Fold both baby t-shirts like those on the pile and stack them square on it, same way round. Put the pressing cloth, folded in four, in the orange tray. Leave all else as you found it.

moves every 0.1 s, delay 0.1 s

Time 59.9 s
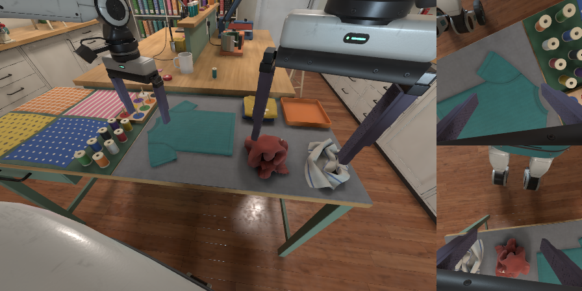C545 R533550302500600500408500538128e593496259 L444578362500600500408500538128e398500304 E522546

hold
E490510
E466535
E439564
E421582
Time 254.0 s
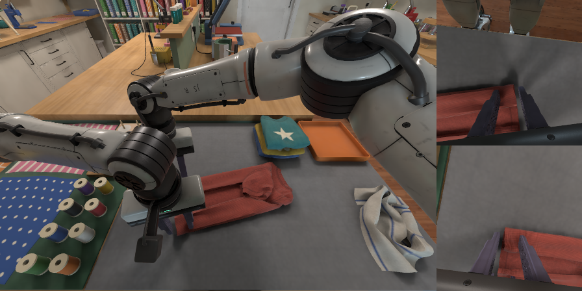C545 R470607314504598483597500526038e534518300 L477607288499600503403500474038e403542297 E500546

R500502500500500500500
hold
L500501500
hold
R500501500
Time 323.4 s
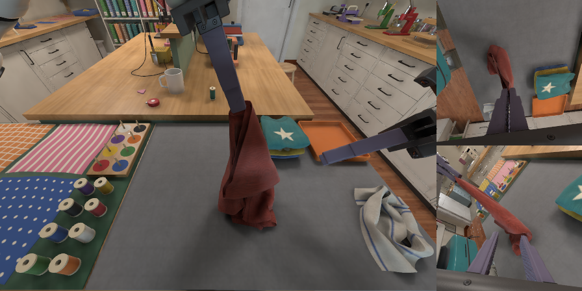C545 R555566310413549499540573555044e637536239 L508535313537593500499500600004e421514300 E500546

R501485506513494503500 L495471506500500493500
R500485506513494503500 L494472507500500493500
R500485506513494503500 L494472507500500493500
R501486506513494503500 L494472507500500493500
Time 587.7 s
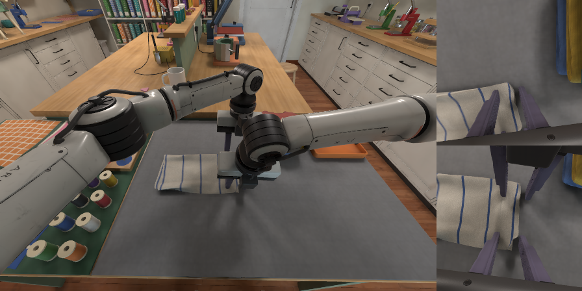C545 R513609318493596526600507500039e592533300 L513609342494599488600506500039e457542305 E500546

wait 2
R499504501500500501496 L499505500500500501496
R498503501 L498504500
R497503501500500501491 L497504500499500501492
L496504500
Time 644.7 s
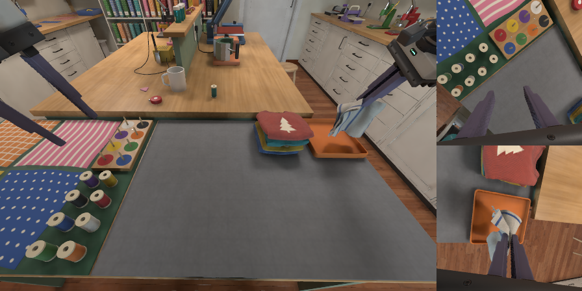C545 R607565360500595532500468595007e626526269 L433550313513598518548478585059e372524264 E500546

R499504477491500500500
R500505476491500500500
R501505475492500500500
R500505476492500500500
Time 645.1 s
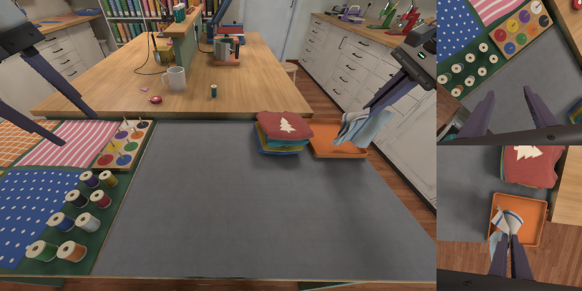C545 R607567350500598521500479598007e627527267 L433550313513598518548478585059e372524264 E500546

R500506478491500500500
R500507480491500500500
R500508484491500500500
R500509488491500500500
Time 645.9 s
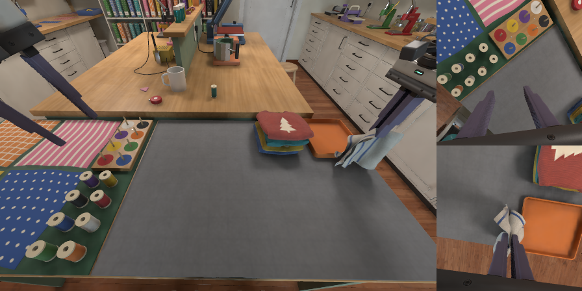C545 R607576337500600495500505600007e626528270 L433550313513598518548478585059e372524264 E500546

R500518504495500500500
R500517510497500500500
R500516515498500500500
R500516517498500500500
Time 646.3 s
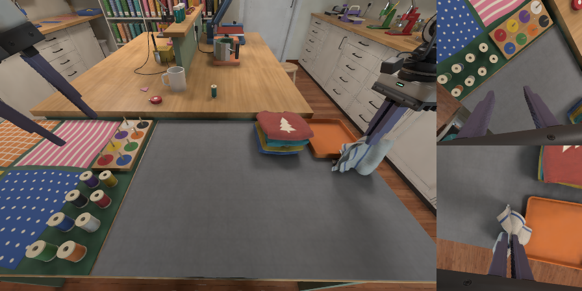C545 R607584339500599489500511599007e622530275 L433550313513598518548478585059e372524264 E500546

R500515518
R500513517
R500512518503500499500
R500512519504500499500e493501507
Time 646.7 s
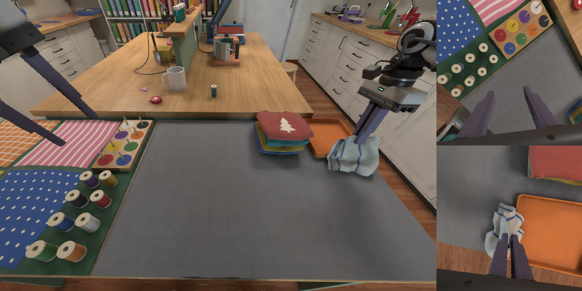C545 R607590347500599487500513599007e617532282 L433550313513598518548478585059e372524264 E500546

R500512520504500500500e492499507
R500511521504500500500e491503508
R500510521504500500500e490504509
R500510520504500500500
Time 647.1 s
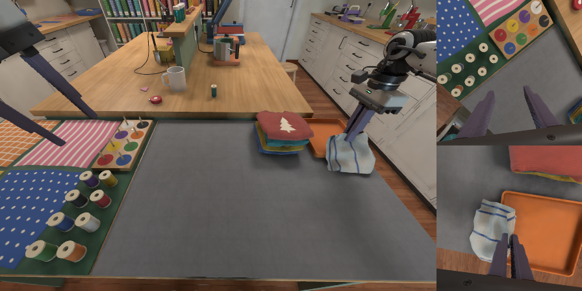C545 R607596355500600493500507600007e613533286 L433550313513597518548478585059e372524264 E500546

R500509521505500500500
R500509522507500500500
R500510522507500500500
R500509522507500500500
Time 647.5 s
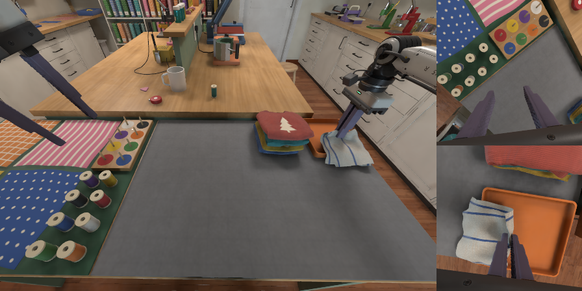C545 R607599365500600501500499600007e609535290 L433550313513598518548478585059e372524265 E500546

R500508522508500500500
R500507520508500499500
R500506518507500499500
R500505516506500500500
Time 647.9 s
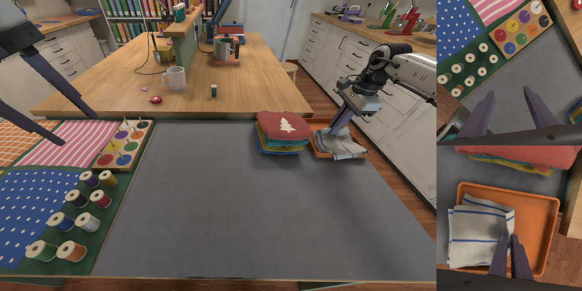C545 R607603374500599511500489599007e607537291 L433550313513598518548478585059e372524265 E500546

R500504513505500500500
R500503510505500500500
R500502509504500500500
R501502507503500500500
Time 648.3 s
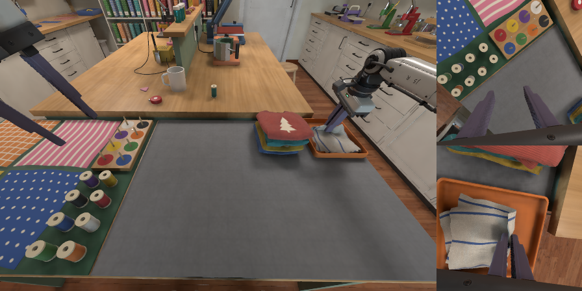C545 R607604379500598519500481598007e606538291 L433550313513598518548478585059e372524265 E500546

R500501504502500500500
hold
hold
R500501501
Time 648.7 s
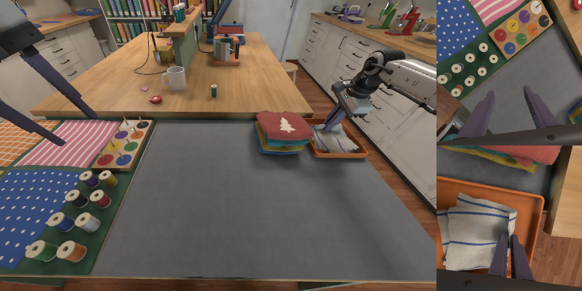C545 R607605381500598521500479598007e607538291 L433550313513598518548478585059e372524265 E500546

R500501502
R500501502501500500500
R500501502
R500502503
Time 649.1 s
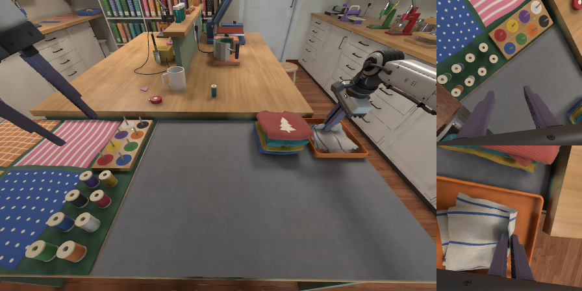C545 R607605381500598522500478598007e606538292 L433550313513598518548478585059e372524264 E500546

hold
R500501502
hold
hold
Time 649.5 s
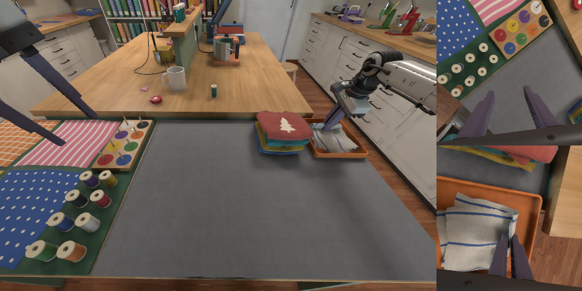C545 R607606382500598522500478598007e605539292 L433550313513598518548478585059e372524265 E500546

hold
R500500500
R500499501501501500510
hold
R500499501500500500519
R500499502
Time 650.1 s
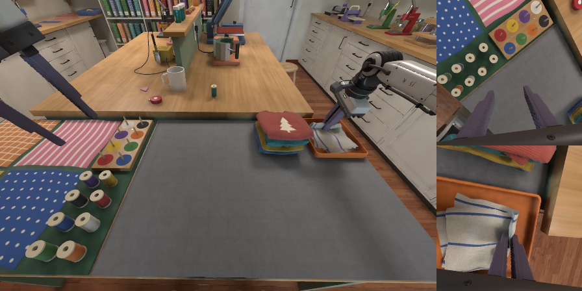C545 R607605383500597523501477597007e605538292 L433550313513598518548478585059e372524265 E500546

R499499502
R500499501
hold
hold
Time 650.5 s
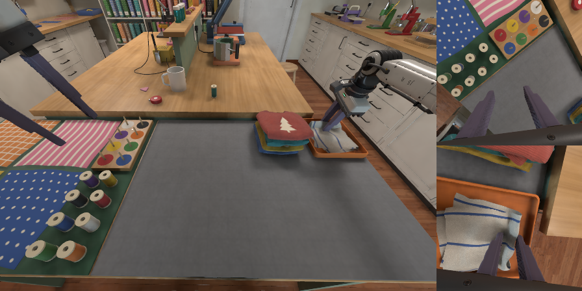C545 R607605383500597522500478597026e604538293 L433550313513598518548478585059e372524264 E500546

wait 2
R500499505502500500500
R500497509504500500500
R499493510505500500500
R500488509505500500500
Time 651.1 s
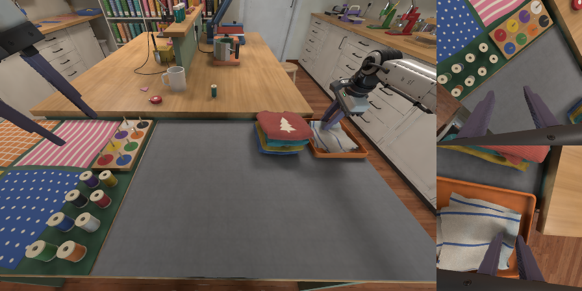C545 R607604386500597526500474597026e604538293 L433550313513598518548478585059e372524264 E500546

R500482507504499500500
R500480504
R500480500501500500500
R500481498
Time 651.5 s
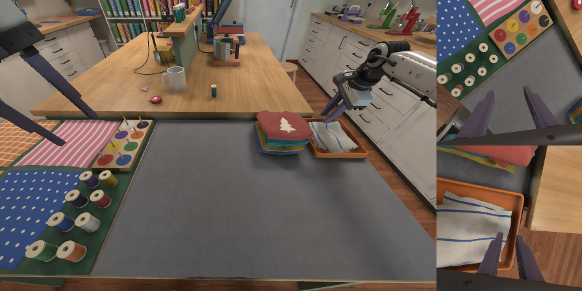C545 R607596388500595531500469595026e605535292 L433550313513598518548478585059e372524265 E500546

R501481495
R500482494
R500482492
R500483490
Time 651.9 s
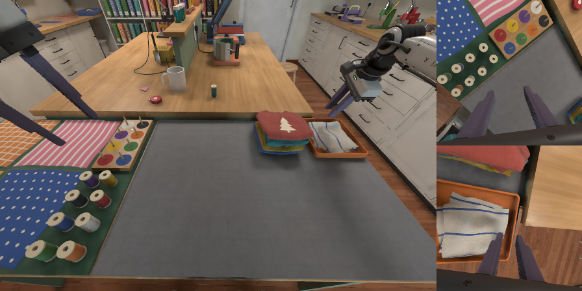C545 R607588386500595531500469595026e608531290 L433550313513598518548478585059e372524264 E500546

R500485490
R500489491
R500494495
hold
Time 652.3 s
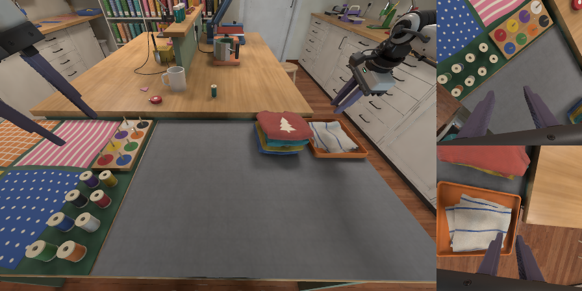C545 R607582382500595531500469595026e612530287 L433550313513598518548478585059e372524265 E500546

hold
R499495495500500500505 L500500500500500500506
R499488488501500500517 L500500500500500500514
R499480481502500500500
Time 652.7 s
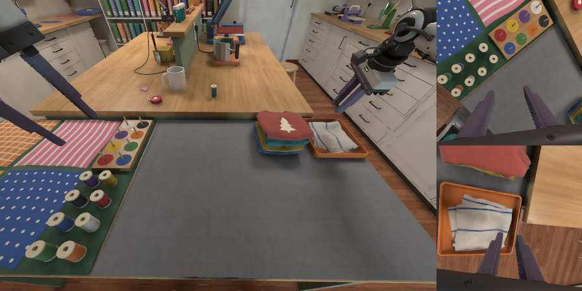C545 R607581380500595531500469595026e614529284 L433550313513598518548478585060e372524264 E500546

R498476476502500500528 L500500500500500500510
R498475474502500500500
R497476473502500501512 L500500500500500500509
R497478472502500501500
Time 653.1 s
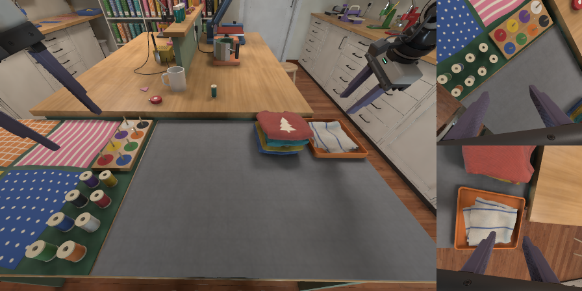C545 R606570370501594535500465594064e623527274 L433550313514598518548478585089e372524265 E500546

R496480471501500501512 L500500500500500500508
R495481471501499501500
R495483470501499501515 L500500500500500500509
R495484469501499502500
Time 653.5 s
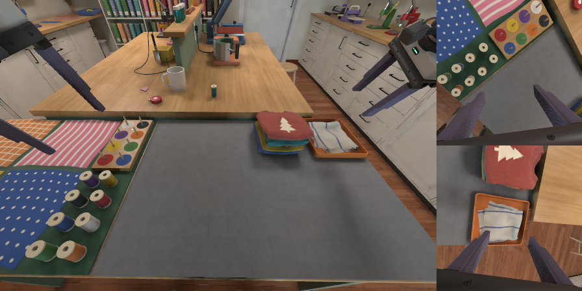C545 R604561357499592538500462592089e629526264 L433550313514598517548478585106e372524265 E500546

R494484469500499502514 L500500500500500500508
R494485468500499502500
R493486467501499502514 L500500500500500500509
R493488466500499503500
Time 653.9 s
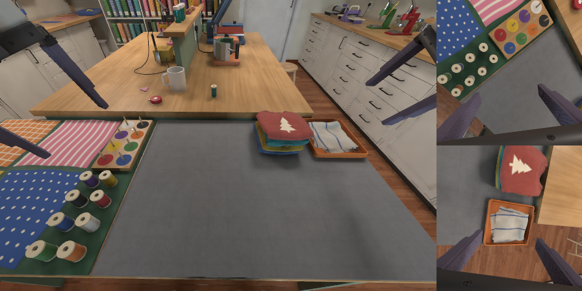C545 R602555343496592540500460592118e633527254 L433550313514598517548478585123e372524264 E500546

R493488467500499503507 L500500500500500500504
R494491474
R495495481500500501500 L500500500
R497498490
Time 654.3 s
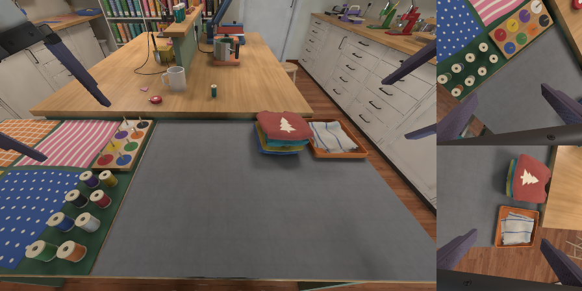C545 R599550330493591541500459591128e635529247 L433550313514598517548478585128e372524265 E500546

hold
R500500500
hold
hold
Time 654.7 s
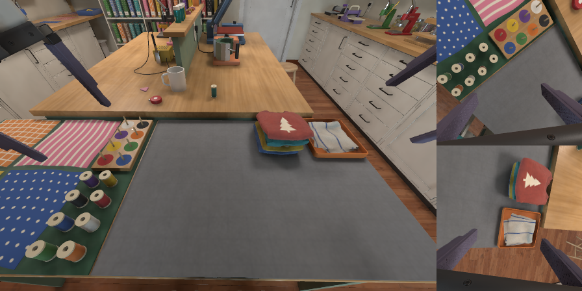C545 R598550328493591541500459591128e635529247 L433550313514598517548478585128e372524265 E500546

hold
hold
hold
hold
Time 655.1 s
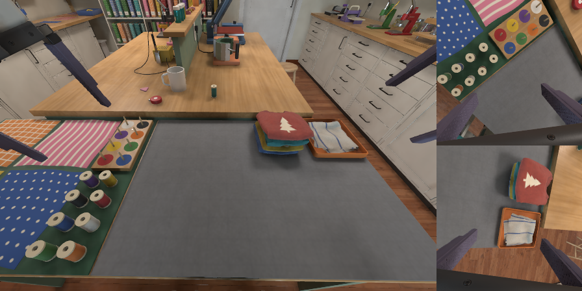C545 R598550328493591541500459591128e635529247 L433550313514598517548478585128e372524265 E500546

hold
hold
hold
hold
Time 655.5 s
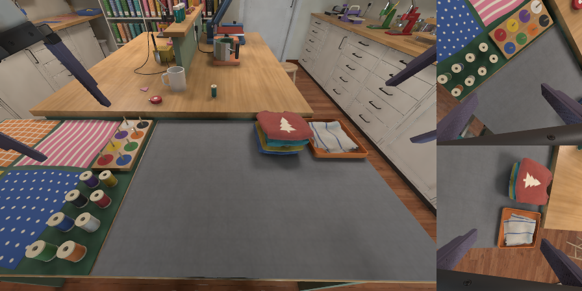C545 R598550328493591541500459591128e635529247 L433550313514598517548478585128e372524265 E500546

done
